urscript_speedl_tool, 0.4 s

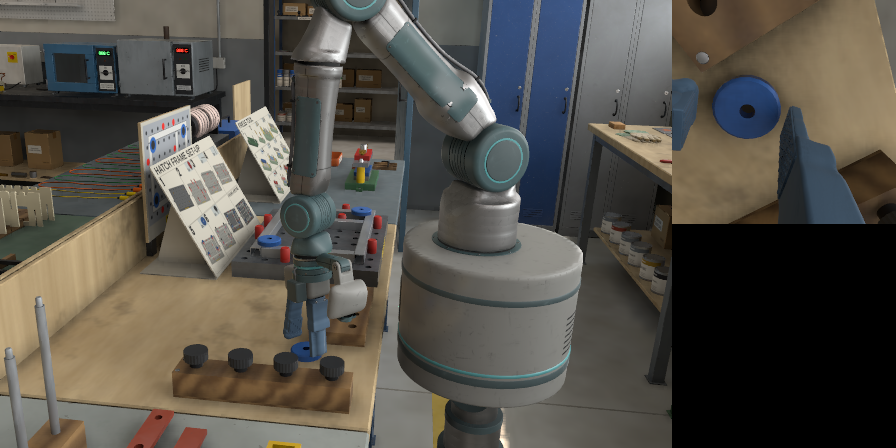R -21 570 1035, 7 99 -9, 60 -12 -79, 69. Base. Camera 598, 1 31 95, 100 -2 0

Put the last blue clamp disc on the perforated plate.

speedl(in_tool([-0.001, -0.008, 0.021, 0.00, 0.01, 0.00]), a=5)
rq_move(122)
set_base([0.000, 0.000, 0.000])
